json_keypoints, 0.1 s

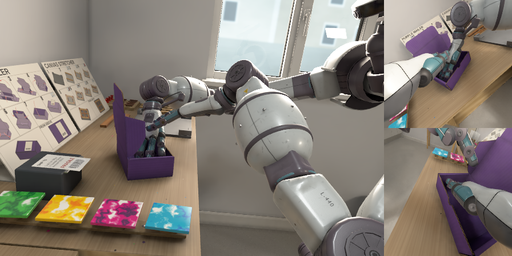R 750 -65 845, -24 -2 -97, 27 96 -8, 35, tips 73 128 92, 38 177 121, 6 189 126. L 650 34 951, 7 -14 -99, -96 25 -11, 34, tips 72 -128 92, 38 -177 120, 6 -186 130. Base. Camera 670 817 1227, -2 -96 -28, -99 0 10
{"right": {"points": [779.3, -63.4, 960.9, 742.6, -91.8, 846.9, 757.5, -39.1, 842.2], "thumb": [72.8, 127.8, 92.1], "index": [38.4, 176.8, 120.7], "middle": [5.5, 189.5, 125.7]}, "left": {"points": [641.3, 50.5, 1069.1, 624.3, 40.5, 947.8, 675.8, 27.1, 953.4], "thumb": [71.9, -127.9, 91.7], "index": [37.9, -177.2, 119.6], "middle": [6.2, -186.4, 130.1]}, "base": [0.0, 0.0, 0.000]}

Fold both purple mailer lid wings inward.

{"right": {"points": [783.6, -52.9, 961.3, 742.9, -84.5, 851.3, 753.4, -49.1, 843.7], "thumb": [72.9, 128.0, 92.0], "index": [48.8, 180.5, 114.0], "middle": [-12.7, 155.2, 150.5]}, "left": {"points": [643.1, 53.9, 1075.1, 620.9, 42.1, 954.8, 672.5, 28.8, 958.4], "thumb": [71.6, -128.0, 91.8], "middle": [6.2, -188.3, 127.3]}, "base": [-0.1, -0.1, 0.000]}
